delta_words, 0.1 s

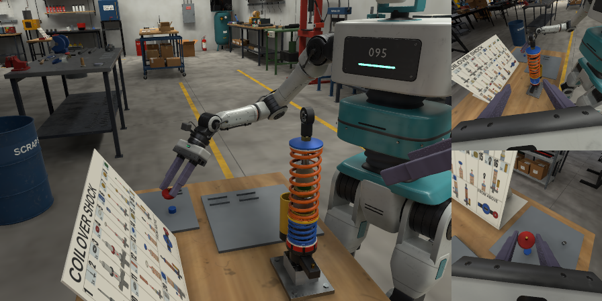R -205 534 1019, -53 70 -47, -66 0 75, 47. L 278 247 522, -55 57 61, 74 0 67, 88. Base. Camera 1357, -2 37 93, 100 4 0

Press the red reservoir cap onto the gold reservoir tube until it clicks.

R right 50 up 21 near 34 ccw 10 close 9 L right 0 B500500500
